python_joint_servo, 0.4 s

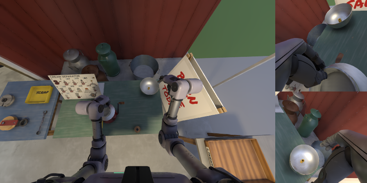R joints 15 -8 123 10 -105 -25, 480 -188 394, 0 0 -100, 87 50 0, 96, tips 15 -12 123, 26 105 124, 5 106 125, -16 106 122, -40 102 103. L joints -7 -1 128 11 -95 -23, 372 236 287, -14 7 -99, -89 44 16, 0, tips 15 -41 123, 21 -53 125, 5 -52 125, -12 -43 56, -28 -40 51. Torso joints 619. Base. Head 0 69. Camera 216 1 987, 36 0 -93, 0 -100 0
right.servo_j([0.257, -0.143, 2.141, 0.173, -1.830, -0.435])
right.gripper.move(0.096)
right.move_thumb(0.015, -0.012, 0.123)
right.move_index(0.026, 0.105, 0.124)
right.move_middle(0.005, 0.106, 0.125)
right.move_ring(-0.016, 0.106, 0.122)
right.move_little(-0.040, 0.102, 0.103)
left.servo_j([-0.129, -0.019, 2.232, 0.195, -1.658, -0.404])
left.gripper.move(0.000)
left.move_thumb(0.015, -0.041, 0.123)
left.move_index(0.021, -0.053, 0.125)
left.move_middle(0.005, -0.052, 0.125)
left.move_ring(-0.012, -0.043, 0.056)
left.move_little(-0.028, -0.040, 0.051)
torso.move(0.619)
base.move(0.000, 0.000, 0.000)
head.move(0.001, 1.200)

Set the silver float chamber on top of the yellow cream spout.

right.servo_j([0.256, -0.132, 2.144, 0.184, -1.829, -0.429])
left.servo_j([-0.124, -0.034, 2.230, 0.181, -1.665, -0.413])
left.move_thumb(0.021, -0.076, 0.103)
left.move_index(0.019, -0.034, 0.116)
left.move_middle(0.005, -0.034, 0.114)
left.move_little(-0.027, -0.040, 0.051)
base.move(0.007, 0.039, 0.051)
head.move(-0.002, 1.200)
